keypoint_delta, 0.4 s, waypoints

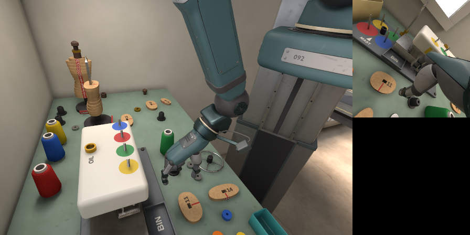R 39 388 309, 2 100 0, -95 2 -31, 43, tips 15 7 125, 15 86 125, 7 44 74. Base. Camera 478, 4 54 84, 100 -7 0

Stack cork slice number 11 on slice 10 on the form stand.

R536551473496501484507499480t500500500i500500500m500500500 B500500500
